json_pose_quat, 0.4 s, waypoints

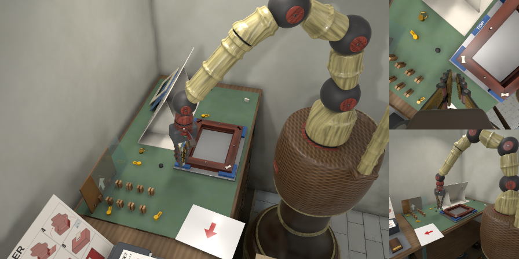R 593 31 101, 9 0 -100, -92 -37 -8, 10. Base. Camera 576 845 1035, -3 -72 -69, -100 7 -3
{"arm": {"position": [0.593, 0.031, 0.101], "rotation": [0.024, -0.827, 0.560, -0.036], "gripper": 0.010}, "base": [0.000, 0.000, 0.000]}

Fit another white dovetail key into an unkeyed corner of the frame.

{"arm": {"position": [0.467, -0.069, 0.101], "rotation": [0.035, -0.835, 0.546, -0.060], "gripper": 0.000}}
